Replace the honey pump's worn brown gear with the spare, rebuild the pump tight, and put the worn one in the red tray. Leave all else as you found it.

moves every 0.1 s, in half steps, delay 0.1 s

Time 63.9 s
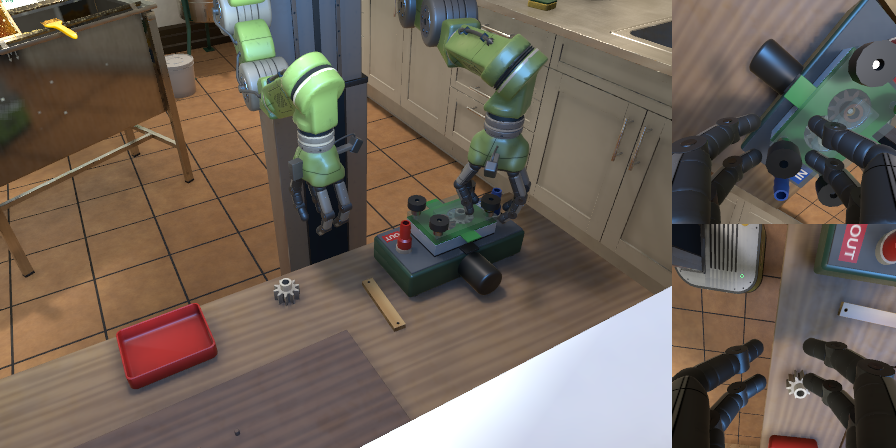C539 R488644435500600500560500420034t518475647i518525646m482525646r482475647e460608501 L562640434500600500409500542041t518529646i518471647m482471647r482529647e551582511

Lt500495500i500505500r500495500
Lt500495500i500505500m500506500r500495500
Lt500496500i500505500m500505500r500495500
Lt500499500i500502499m500503499r500498499
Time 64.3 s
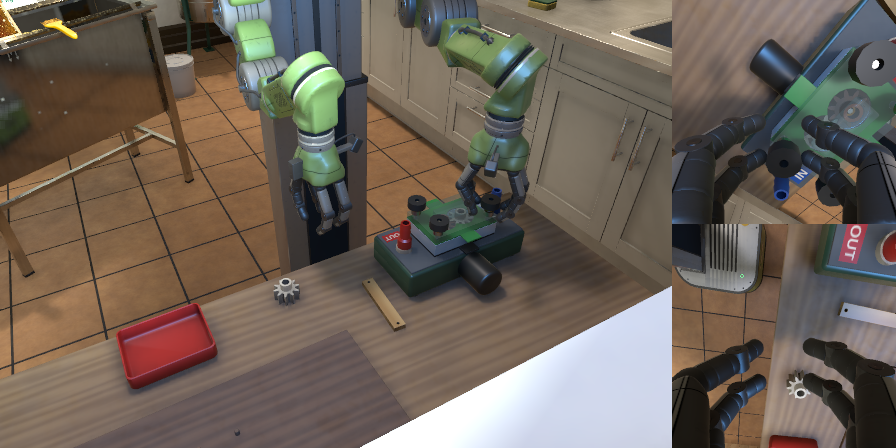C539 R488644435500600500560500420034t518475647i518525646m482525646r482475647e460608501 L562640434500600500409500542029t518522646i518477647m482477647r482524647e551582511

Lt500497499i500506498m500508497r500493498
Lt500494498i500510497m500513496r500488496
Lt500493497i500511496m500514495r500486495
hold
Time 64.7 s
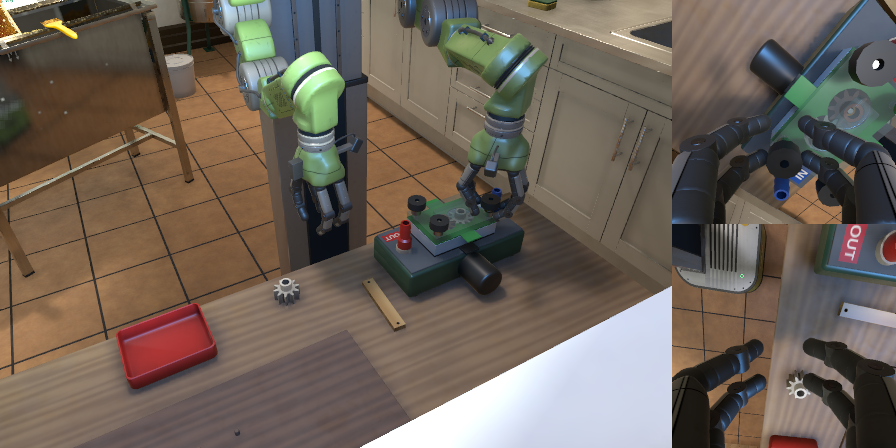C539 R488644435500600500560500420034t518475647i518525646m482525646r482475647e460608501 L562640434500600500409500542016t518517645i518484645m482479646r482523647e551582511

L500498502500498500500t500498499i500504499
L502498502500486500500i500501500r500487496
Re500498498 L504496502500474500500e502502498
L504496502500466500500
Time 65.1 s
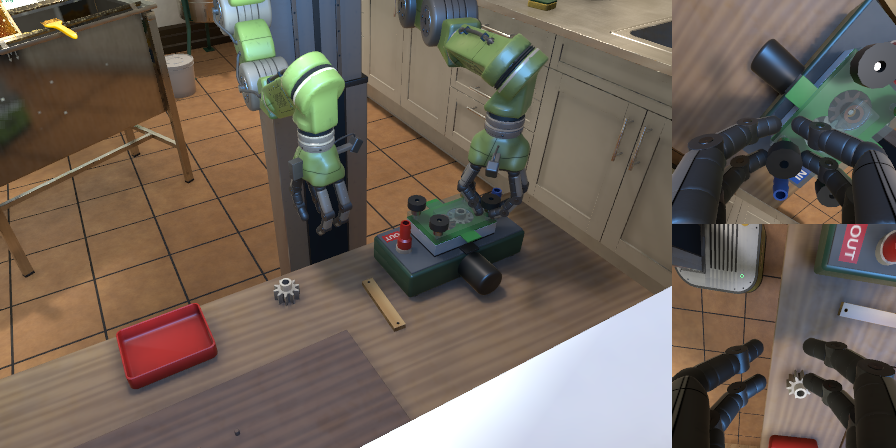C539 R488644435500600500560500420034t518475647i518525646m482525646r482475647e460608501 L562640434500600500407500536007t518514644i518490643m482479646r482523646e551582511

L506496502500462500500
L506494500498460500500
L504494502498460500500
L504496504500462500500
